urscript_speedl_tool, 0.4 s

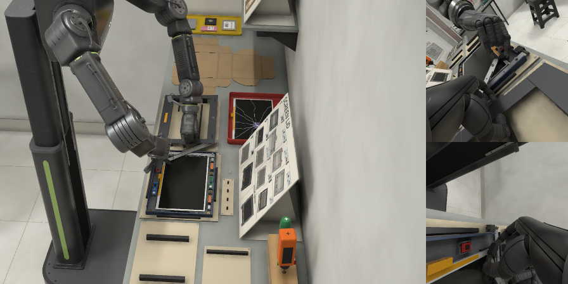R -147 1313 1495, 38 86 33, -60 -3 80, 21, tips 12 16 105, 12 60 105, 6 38 53, -9 36 47, -18 35 43. L -75 1331 1597, 0 100 0, 6 0 100, 13, tips 14 -22 90, 14 -56 92, 5 -38 53, -8 -36 47, -18 -35 43. Base. Camera 1340, 1 64 77, 100 -2 0

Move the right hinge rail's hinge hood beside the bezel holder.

speedl(in_tool([0.000, 0.000, 0.000, 0.00, 0.00, 0.00]), a=5) # right
rq_move(239) # right
set_thumb([-0.002, 0.000, -0.001]) # right
set_index([0.000, 0.000, 0.000]) # right
set_middle([0.000, 0.000, 0.000]) # right
set_ring([0.000, 0.000, 0.000]) # right
set_little([0.000, 0.000, 0.000]) # right
speedl(in_tool([-0.001, 0.000, -0.020, 0.00, 0.00, 0.00]), a=5) # left
rq_move(255) # left
set_thumb([0.000, 0.000, 0.000]) # left
set_index([0.000, 0.000, 0.000]) # left
set_middle([0.000, 0.000, 0.000]) # left
set_ring([0.000, 0.000, 0.000]) # left
set_little([0.000, 0.000, 0.000]) # left
set_base([0.000, 0.000, 0.000])
